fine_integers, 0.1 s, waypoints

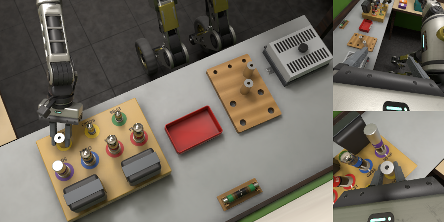R 486 -668 895, 61 -36 -71, -51 -86 0, 28. L 257 159 1146, 13 -80 -59, -99 -10 -8, 110. Base. Camera 857 -545 1989, -29 17 -94, 41 91 4
48597,-66825,89530,26296,-7292,10890,2802,25652,15886,114621,17410,-16455,9685,11000,0,0,0

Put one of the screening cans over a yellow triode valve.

48620,-66748,89848,26688,-7168,10352,0,25788,15740,114697,17419,-16458,9654,11000,79,1,-1
